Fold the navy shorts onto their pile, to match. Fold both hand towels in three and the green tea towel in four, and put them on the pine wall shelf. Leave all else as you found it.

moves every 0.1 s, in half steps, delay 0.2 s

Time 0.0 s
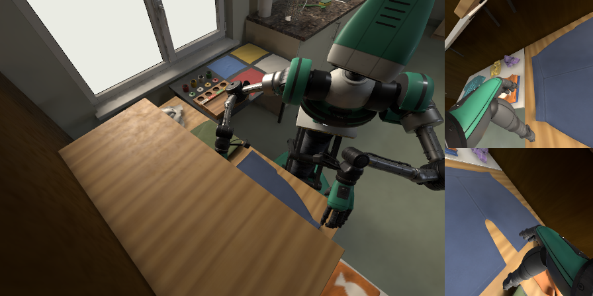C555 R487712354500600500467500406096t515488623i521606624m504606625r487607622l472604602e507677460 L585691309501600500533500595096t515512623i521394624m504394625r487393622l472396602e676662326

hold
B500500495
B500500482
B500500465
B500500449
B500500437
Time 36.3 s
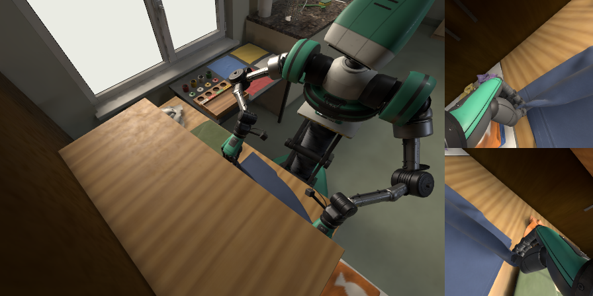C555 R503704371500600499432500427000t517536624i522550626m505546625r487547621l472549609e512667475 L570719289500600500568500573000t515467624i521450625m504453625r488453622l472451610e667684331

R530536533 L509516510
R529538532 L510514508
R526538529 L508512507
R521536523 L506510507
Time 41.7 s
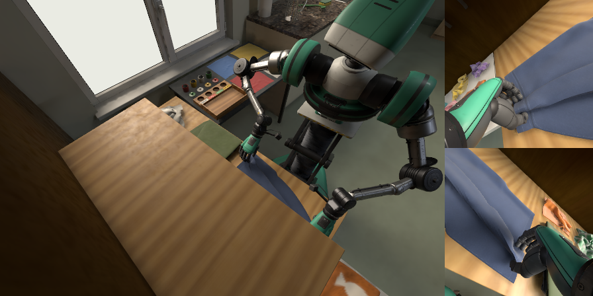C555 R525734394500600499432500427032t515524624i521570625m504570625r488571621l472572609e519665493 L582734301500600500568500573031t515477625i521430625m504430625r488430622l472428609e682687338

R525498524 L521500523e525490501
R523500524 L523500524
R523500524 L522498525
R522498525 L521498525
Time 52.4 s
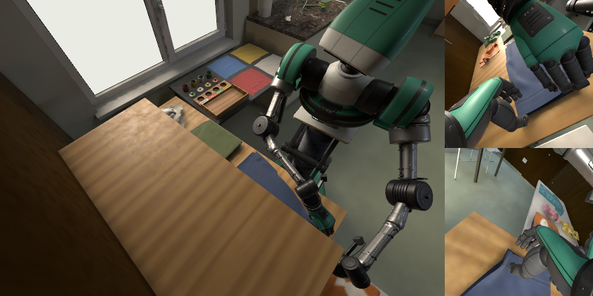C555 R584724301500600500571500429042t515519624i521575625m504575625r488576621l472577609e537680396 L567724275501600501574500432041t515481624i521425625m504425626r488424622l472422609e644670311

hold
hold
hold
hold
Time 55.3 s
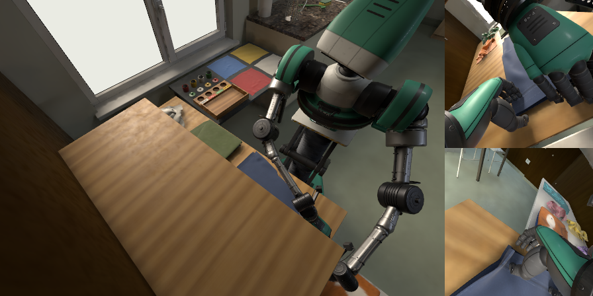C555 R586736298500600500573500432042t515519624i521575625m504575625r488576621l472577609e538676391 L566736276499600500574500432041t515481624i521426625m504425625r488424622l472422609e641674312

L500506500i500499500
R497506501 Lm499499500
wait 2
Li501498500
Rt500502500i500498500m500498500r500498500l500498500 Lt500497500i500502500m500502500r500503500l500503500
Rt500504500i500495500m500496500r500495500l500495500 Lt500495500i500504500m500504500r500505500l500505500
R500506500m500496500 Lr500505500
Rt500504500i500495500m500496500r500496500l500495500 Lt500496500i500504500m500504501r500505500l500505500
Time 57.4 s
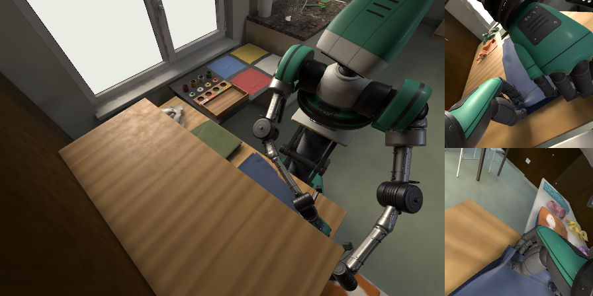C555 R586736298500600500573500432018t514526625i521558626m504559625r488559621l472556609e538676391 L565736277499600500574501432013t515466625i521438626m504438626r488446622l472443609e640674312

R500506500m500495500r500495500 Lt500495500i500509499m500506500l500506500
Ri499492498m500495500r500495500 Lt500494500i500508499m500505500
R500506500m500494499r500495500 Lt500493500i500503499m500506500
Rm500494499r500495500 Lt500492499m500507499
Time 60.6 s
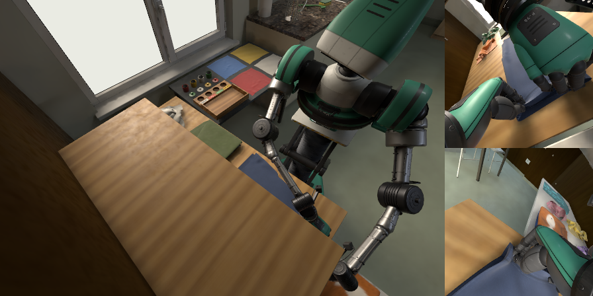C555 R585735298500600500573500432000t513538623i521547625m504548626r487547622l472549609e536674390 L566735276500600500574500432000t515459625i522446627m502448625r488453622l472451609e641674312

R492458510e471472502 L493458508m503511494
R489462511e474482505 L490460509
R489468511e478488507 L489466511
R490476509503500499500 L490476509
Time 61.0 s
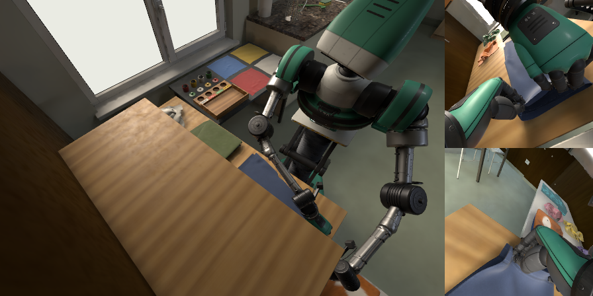C555 R584728299500600500573500432000t513538623i521547625m504548626r487547622l472549609e530669391 L564728277500600500573500432000t515458625i522446627m502448624r488453622l472451609e642672311

R493482506 L493482508
R496492505 L496492505
hold
hold
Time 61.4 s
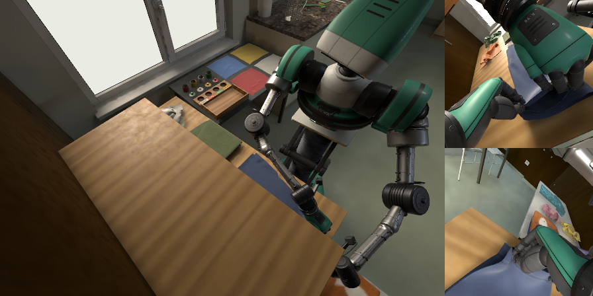C555 R582723301500600501573500432000t513538623i521547625m504548626r487547622l472549609e528668392 L563723279500600500573500432000t515458625i522446627m503448625r488453622l472451609e643671310

L500498500
Rt507538478i496477487m501487492
R502498501t505524490i498492496m500500498r499511502l497510502 L500496500
R502496501497500501500t502490502i500524504m499527502r498526503l496528503 L497492501
R502494501t502464502i501539502m500545501r499541501l498539499 L497486501
R501492498t503458501i500543499m500538499r500536498l503531497 L497482503
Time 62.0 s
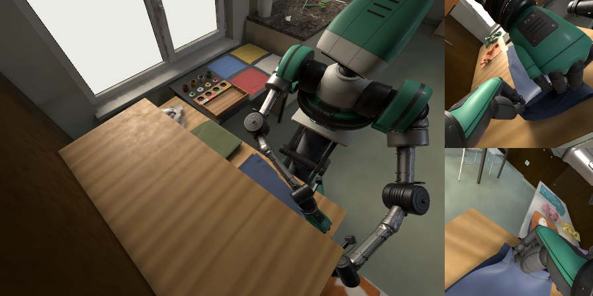C555 R582723301500600501573500432000t513539623i521549625m504550626r487552623l471554611e527668392 L563723279500600500573500432000t515458625i522446627m503448625r488453622l472451609e643671310

R503492497t501468500i500527498m501520498r502522497l504519495 L497480503
R505490493t500488499i499512498m500507498r502509498l502511496 L496478505
R508492490r501503499 L496476505
R511492487 L496476505
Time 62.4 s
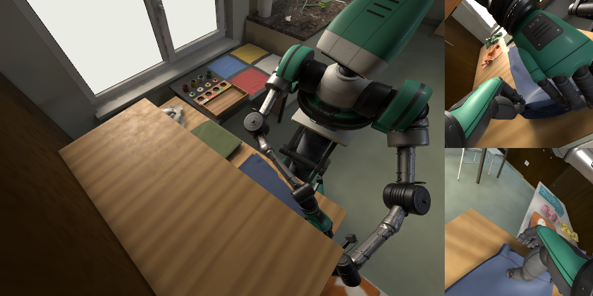C555 R583722301500600500573500432076t516500625i521592626m504591626r487592622l472591609e528667391 L562719280500600500573500432000t515458625i522446627m503448625r488453622l472451609e643670310

R513494488t500501500 L496478505
R513494488e510484485 L496480505
R509496488e506480485 L497484503
R505496491e504484489 L497488503
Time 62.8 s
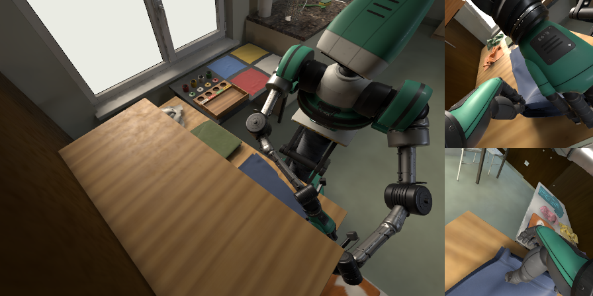C555 R585720298500600500573500432078t515500625i521593626m504593625r488594622l473592608e530665388 L561714281500600500573500432000t515458625i522446627m503448625r488453622l472451609e643669309

R504498495e502492494
hold
L500500500
hold
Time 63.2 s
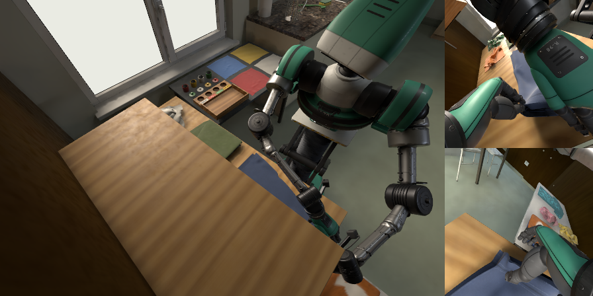C555 R586720297500600500573500432078t515500625i521593626m504593625r488594622l473592608e531663387 L560713281500600500573500432000t515458625i522446627m503448625r488453622l472451609e643669309

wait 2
R500502500
R496504499502500501500
R495508496503500503500
R493508495503500503500
R495510496503500503500
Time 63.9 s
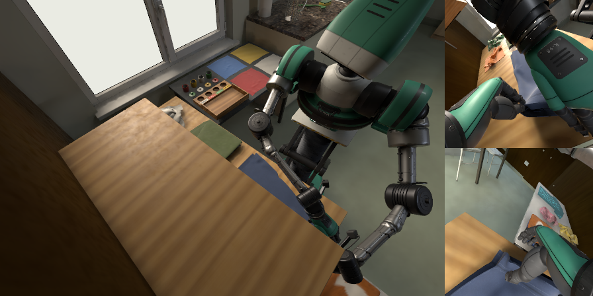C555 R586720296499600500573501432078t515500625i521593626m504593625r488594622l473592608e531663386 L560713281500600500573500432000t515458625i522446627m503448625r488453622l472451609e643669309

R495508496503500503500
R494508498503500503500
R493508497503500503500
R494510498
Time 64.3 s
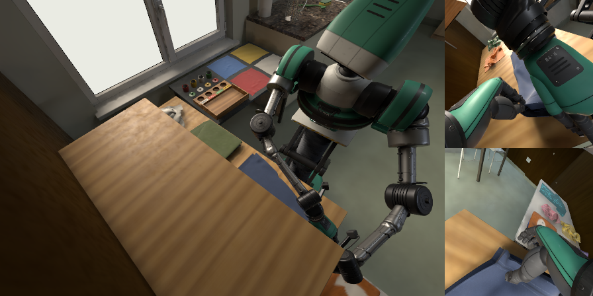C555 R584722296497600503573504432078t515500625i521593626m504593625r488594622l473592608e533663385 L560713281500600500573500432000t515458625i522446627m503448625r488453622l472451609e643669309

R497510497503500503500
R495510496
R495510496503500503500
R494510498503500503500
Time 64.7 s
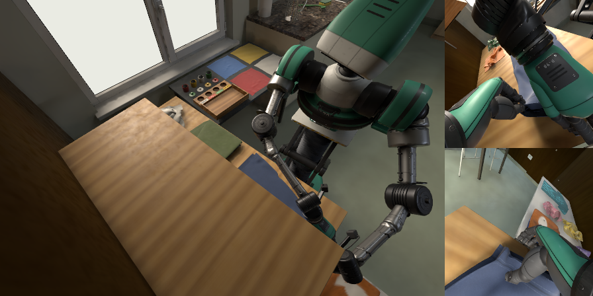C555 R583724295495600505573507432078t515500625i521593626m504593625r488594622l473592608e535663384 L560713281500600500573500432000t515458625i522446627m503448625r488453622l472451609e643669309

R496510499503500503500
R496510499
R496512499501500503500
R496512499
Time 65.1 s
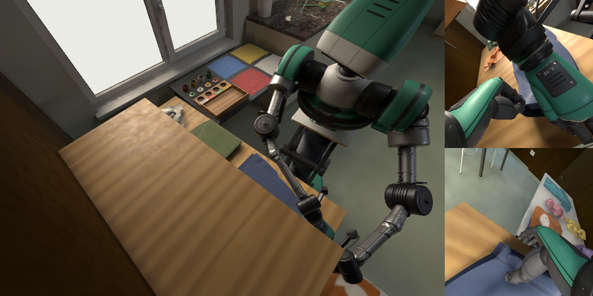C555 R582727294493600507573510432078t515500625i521593626m504593625r488594622l473592608e537663383 L560713281500600500573500432000t515458625i522446627m503448625r488453622l472451609e643669309

R496512499501500503500
R498510499
R498510499
R497512501502500501500
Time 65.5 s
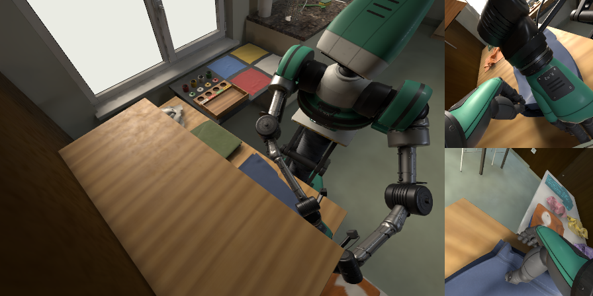C555 R581729294491599508573511432078t515500625i521593626m504593625r488594622l473592608e539664383 L560713281500600500573500432000t515458625i522446627m503448625r488453622l472451609e643669309

R496512500
R496510499
R498510499499500502500
R500510500501500503500
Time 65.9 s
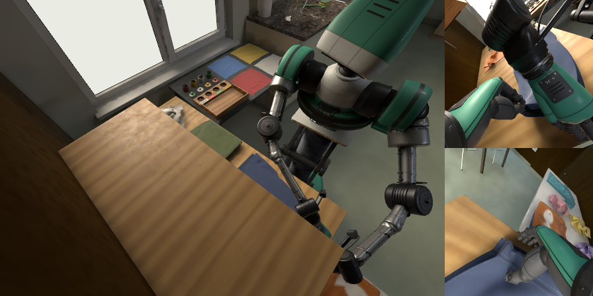C555 R580731294491599509573512432078t515500625i521593626m504593625r488594622l473592608e540664383 L560713281500600500573500432000t515458625i522446627m503448625r488453622l472451609e643669309

R497512501
R498512499
R497512501
hold
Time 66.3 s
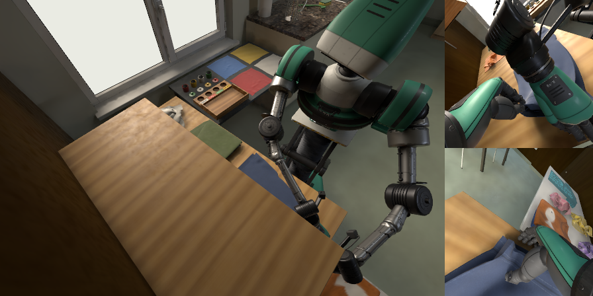C555 R580734294490599509573514433078t515500625i521593626m504593625r488594622l473592608e542665382 L560713281500600500573500432000t515458625i522446627m503448625r488453622l472451609e643669309

hold
L500498500497500501500
R500500500
hold
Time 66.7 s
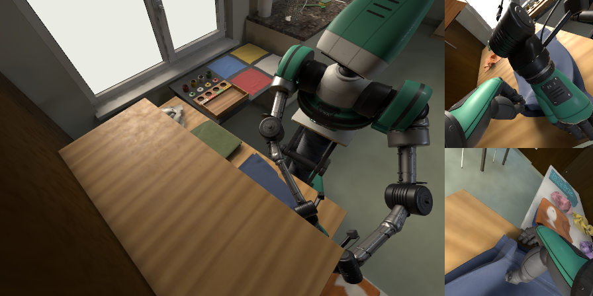C555 R580735294490599509573514433078t515500625i521593626m504593625r488594622l473592608e542665383 L560713281500600500573500432000t515458625i522446627m503448625r488453622l472451609e643669309

hold
R497500501t500502500i500498500m500497500r500497500l500496501
R496502500t500507500i500492500m500491500r500491500l500491501
R495502502t500511500i500489500m500488500r500488500l500488501
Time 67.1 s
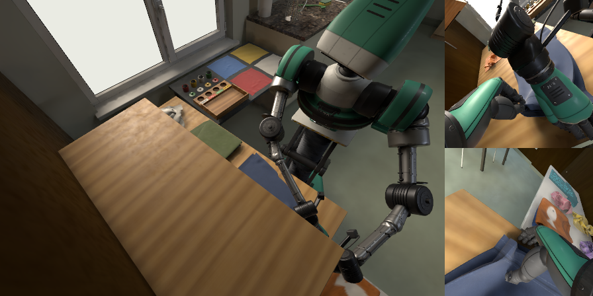C555 R580735294490599509573514433077t515501625i521593626m504593625r488593621l473591609e542665383 L560713281500600499573500432000t515458625i522446627m503448625r488453622l472451609e643669309

R497502503t500511500i500489500m500488500r500488500
R496502505t500510500i500489500m500490500r500490500l500499499
R496502505t500509500i500495500m500495500r500495500l500498500
R494502504t500503500i500495500m500496500r500496500
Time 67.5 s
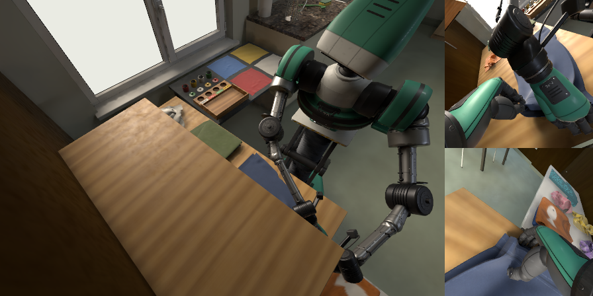C555 R579736295490599509573514433053t515512625i521580626m504579625r488579622l473579610e541666383 L560713281500600499573500432000t515458625i522446627m503448625r488453622l472451609e643669309

R494500504t500503500
R494500504t500507499i500495500m500498500r500495500l500495500
R494502504t501523495i500487498m500494499r500494500l500494500
R496500505t502532491i500482496m500490498r500494500l500494500
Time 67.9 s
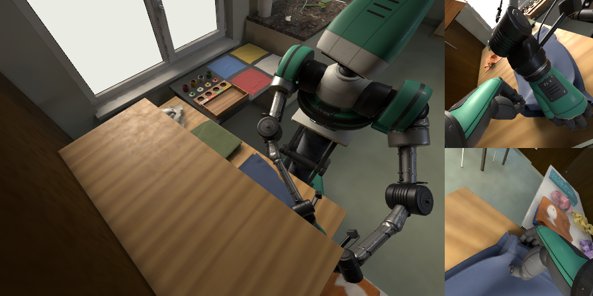C555 R578736295490599509573514433043t515518625i521576626m504575625r488575622l473577610e540666384 L560713281500600499573500432000t515458625i522446627m503448625r488453622l472451609e643669309

R496500505t501520494i500487497r500494500l500494500
Rt500504499i500495499r500493500l500493500
R499500502t499494503i500500501m500497501r500493500l500493500
Rt499492503i500501501m500499501
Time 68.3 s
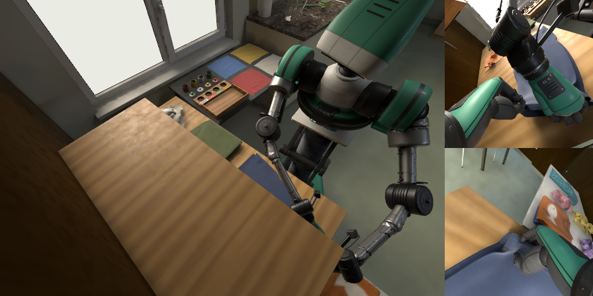C555 R577736296490599509573514433008t516541619i521562623m504565623r488567622l473569610e539666384 L560713281500600499573500432000t515458625i522446627m503448625r488453622l472451609e643669309

Rt499492503i500501501r500496500l500497499
Rm500499501r500497500l500497500
Rt500496502
Rt500497501
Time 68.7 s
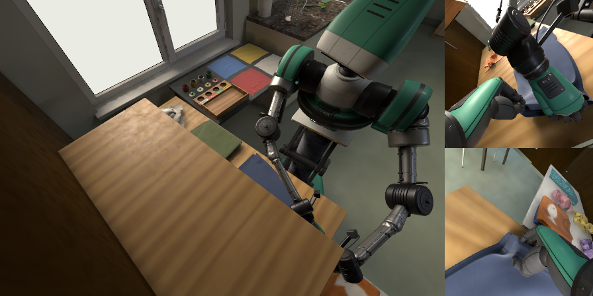C555 R577736296490599509573514433017t515533622i521563624m504564625r488561622l473563609e538666384 L560713281500600499573500432000t515458625i522446627m503448625r488453622l472451609e643669309

Ri500500501r500499500l500499500
Rr500498500l500499500
Rt500501500i500498500m500499500
Rt502515496i500491497m500495498l500499500
Rt504530488i500483494m500491496
Rt505539480i499478491m501488495r500499500l500498500
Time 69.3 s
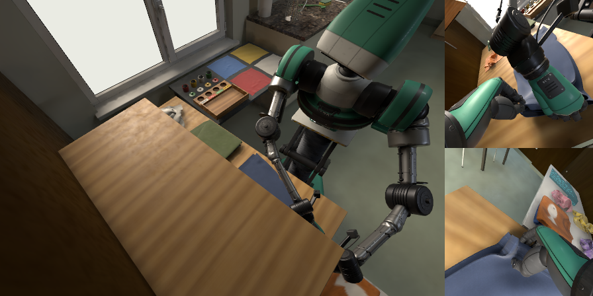C555 R577736296490599509573514433017t515531623i521563625m504563625r488559622l472561610e539666384 L560713281500600499573500432000t515458625i522446627m503448625r488453622l472451609e643669309

Rm501490496r500498500
Ri499480492l500497500
Rt505532481i501479491m500490497r500497500l500497500
Ri500478491r500497500
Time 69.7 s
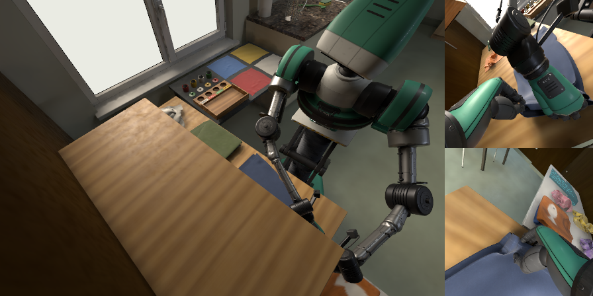C555 R577736296490599509573514433002t515542621i519559624m505557623r488557622l472559610e538666385 L560713281500600499573500432000t515458625i522446627m503448625r488453622l472451609e643669309

R500500500t505533480i499477490m500489496r500497500l500497500
Rt505534480
Ri497477490m501488495r500498500l500497500
Rt505534480r500498500
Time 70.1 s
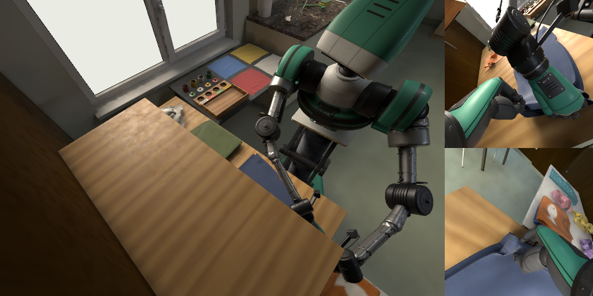C555 R577736296490599509573514433000t517542621i522558625m504556624r488554622l472556610e538666384 L560713281500600499573500432000t515458625i522446627m503448625r488453622l472451609e643669309

Rt505534479i499475489m501488495r500498500
Rt505535479m501487495r500498500l500499499
Rl500499500
Rt505536478i499475488m500487494l500499500
Rr500499500
Rl501499500
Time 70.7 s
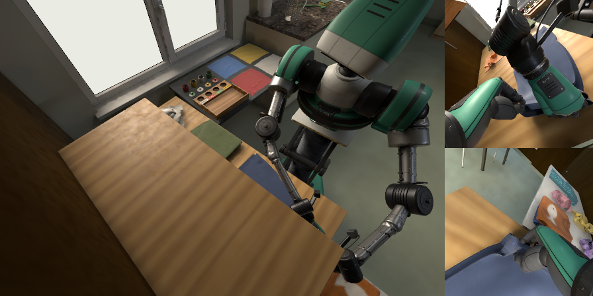C555 R577736296490599509573514433000t516542622i520557625m505555625r488551622l472553610e538666384 L560713281500600499573500432000t515458625i522446627m503448625r488453622l472451609e643669309

Rt505536478i498474488r500499500
Rm503488494r500499500l500499500
R499496502t505536478
R499488504t505537478r500499500l500499500
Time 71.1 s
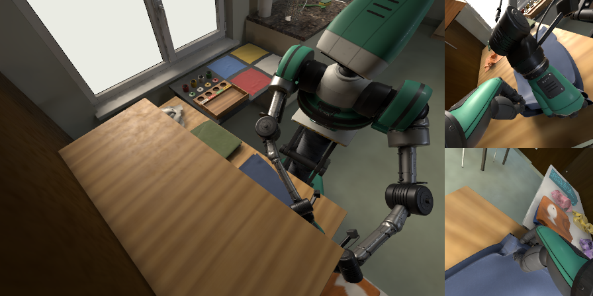C555 R577736296490599509573514433000t517542622i521557626m503554625r488550622l473552610e538666384 L560713281500600499573500432000t515458625i522446627m503448625r488453622l472451609e643669309

R498478506499500497500 L499500502
R496470509497500497500i498473487m499487493 L499500504502498501500
R495464513495500496500t504537477m499486493r500499500l500499500e463488514 L496500505
R493460514495498496500 L495498507
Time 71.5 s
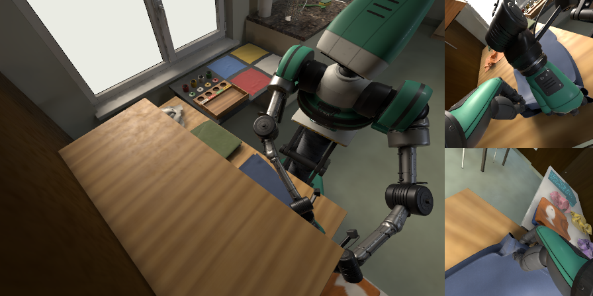C555 R576732297491599508573512432000t517543622i521558626m505555625r488549622l472551610e535666386 L560713281500600500573500432000t515458625i522446627m503448625r488453622l472451609e643669309

R492458516496498494500i498472487r500499500 L493498508501500498500
R490462520496500494500t504537477l500499500 L493500508
R488462521r500499500 L489500511
R485464522497500497500i498471486 L486500514
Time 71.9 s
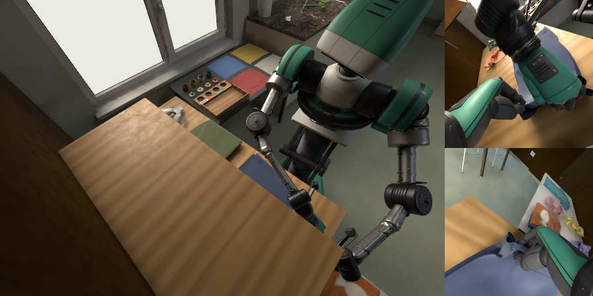C555 R575724300495600505573507433000t517543622i521558626m502553625r488548622l472550610e527664390 L559713283500600500574500432000t515458625i522446627m503448625r488453622l472451609e642669309

R485466524498500495500m503487493 L483498517
R483468528498500495500 L480498518
R481472527497500497500t504538476 L478498519
R482476525497500497500t503538476 L478500518
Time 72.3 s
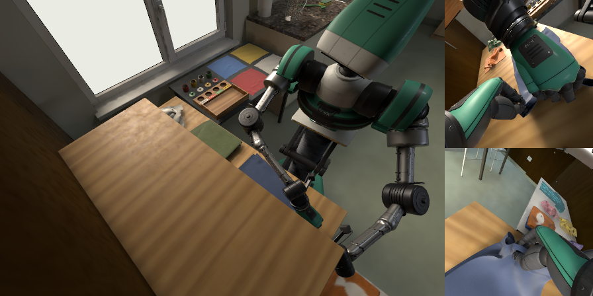C555 R572717305497600502573503432000t519543623i521558627m508554626r488547622l472549610e519662395 L556713286500600500574500432000t515458625i522446627m503448625r488453622l472451609e640670310

R486482520 L482500515
R492488516 L488500510
R497492507
L499498502
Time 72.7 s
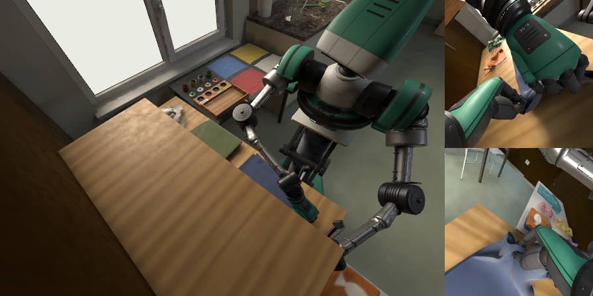C555 R569714309499600501573501432000t520543623i522558627m509554626r488547622l472550610e515662400 L552713289500600500574500432000t515458625i522446627m503448625r488453622l472451609e638671311

R500498500
Re496494500
hold
L500500500
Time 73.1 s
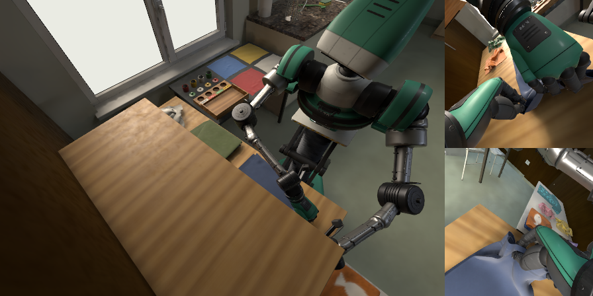C555 R569714310499600501574501432000t520543623i522558627m508554626r488547622l472550610e514661400 L552713289500600500574500432000t515458625i522446627m503448625r488453622l472451609e638671310

hold
hold
R500498500498500499500
L499502502
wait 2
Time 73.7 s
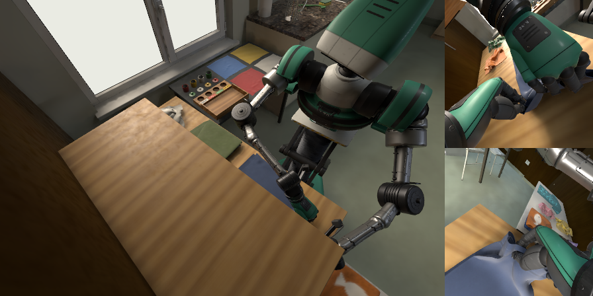C555 R569713309499600501573501432000t520543623i522558627m508554626r488547622l472550610e514661400 L552713289500600500574500432000t515458625i522446627m503448625r488453622l472451609e638671310

hold
B500497500
B500488500
B499475500
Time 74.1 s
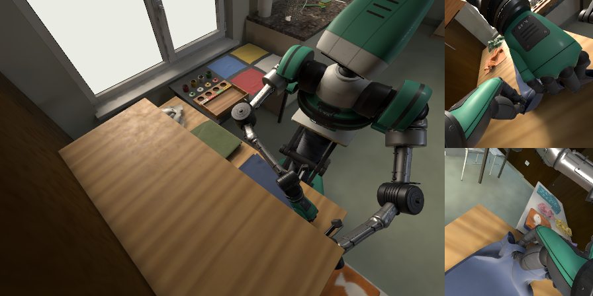C555 R569713310499600501573501432000t520543623i522558627m508554626r488547622l472550610e514661400 L551713289500600501574500432000t515458625i522446627m503448625r488453622l472451609e638671311

R495498507 B498461500
B497451500
B497445501
B498444501
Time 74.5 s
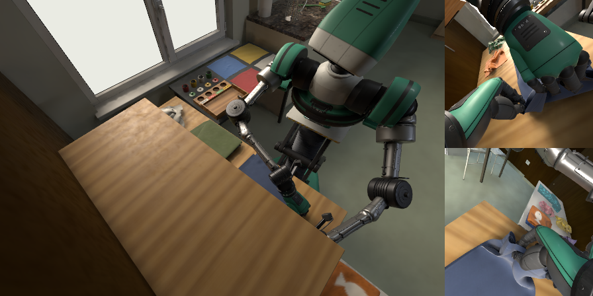C555 R559714319499600501574501432000t520543623i522558627m509554626r488547622l472550610e503661410 L541714299500600501574500433000t515458625i522446627m503448625r488453622l472451609e628671320

B498447501
B498455500
B498466500
B499480500
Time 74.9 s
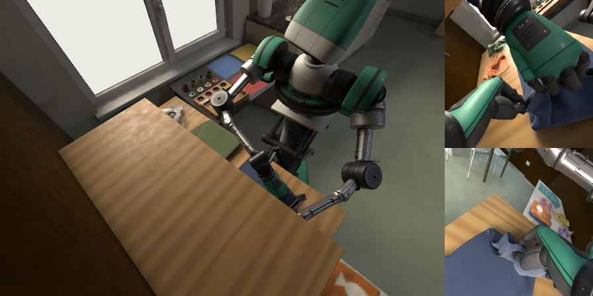C555 R543714334500600500574500432000t520543623i522558627m509554626r488547622l472550610e488661424 L525713313501600500574500433000t515458625i522446627m503448625r488453622l472451609e612671335

L506500496
hold
hold
hold
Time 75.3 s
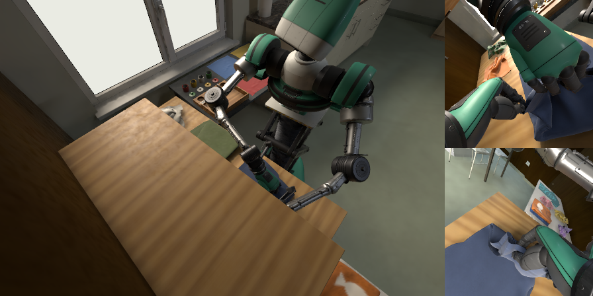C555 R539714337500600500574501432000t520543623i522558627m509554626r488547622l472550610e484661428 L522713316500600500574500433000t515458625i522446627m503448625r488453622l472451609e609671338

hold
hold
hold
hold
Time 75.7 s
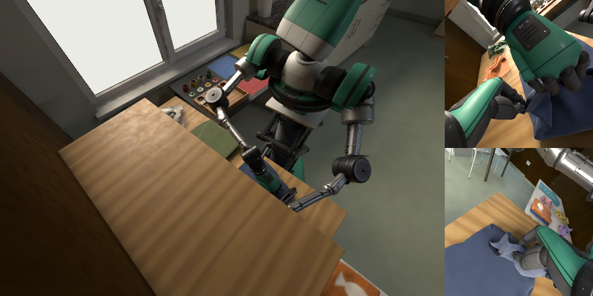C555 R539713337500600500574501432000t520543623i522558627m509554626r488547622l472550610e484661428 L522713317500600500574500433000t515458625i522446627m503448625r488453622l472451609e609671338

hold
hold
R493498506 L493498506
R487498512498500499500 L487498512
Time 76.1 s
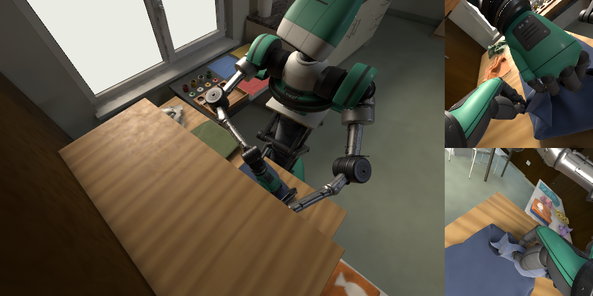C555 R539714337500600500574501432000t520543623i522558627m509554626r488547622l472550610e484661427 L522713316500600500574500433000t515458625i522446627m503448625r488453622l472451609e609671338

R477498521497500497500 L480498518
R470498529497500497500 L474498524500498500500
R463496535495500496500 L467498530
R460496538495500496500 L463498535
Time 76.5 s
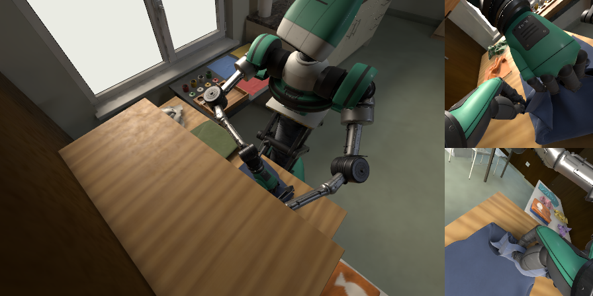C555 R535714341501600499574499432000t520543623i522558627m509554626r488547622l472550610e481662432 L519713320500600501574500433000t515458625i522446627m503448625r488453622l472451609e607671339

R457498540496500494500 L461498537499498502500
R459500540496500494500 L463498537
R457498540494500493500 L463500537500496500500
R457500541494500493500e476500559 L463502535
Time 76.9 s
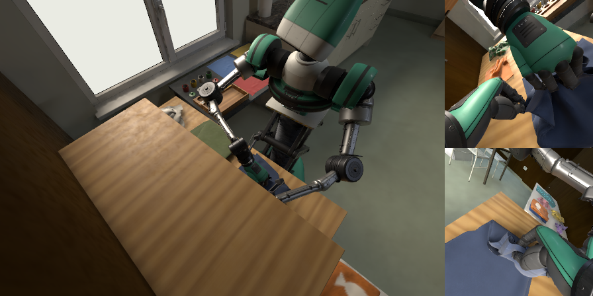C555 R527713348505600495573493433000t520543623i522558627m509554626r488547622l472550610e475664443 L511713327500600500575500434000t515458625i522446627m503448625r488453622l472451609e602672341

R457502541493500491500e479500563 L463504535499496502500
R459506542493500491500 L463506537499496502500
R459510542491500490500 L463508537500496500500
R459512542491500490500 L463512537500496500500
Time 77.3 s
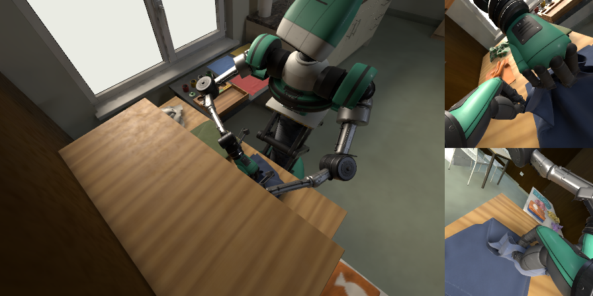C555 R519714356511599490573486433000t520543623i522558627m509554626r488547622l472550610e471664456 L503714334500600500577500436000t515458625i522446627m503448625r488453622l472451609e597673343

R459514540491500490500 L463514535
R459516540491500490500 L465518536499496502500
R460520538491500490500 L466520534500496500500i496530485
R461522537490502488500 L468522533498496499500
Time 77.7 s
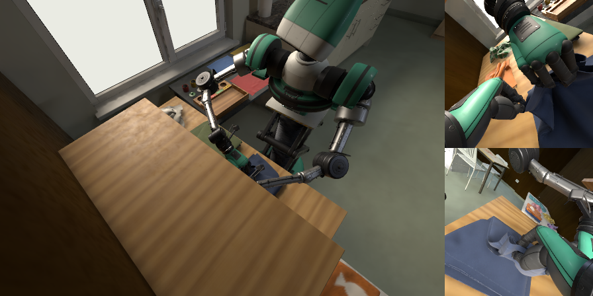C555 R511717365517597484572476434000t520543623i522558627m509554626r488547622l472550610e470666468 L495717341500600500578500438000t515458625i522446627m503448625r488453622l472451609e592674346

R466522534490502488500 L470522529
R470522529489500489500 L476522525499498502500
R479518522492500493500 L483520517
R486514514496500494500 L488514510500498500500
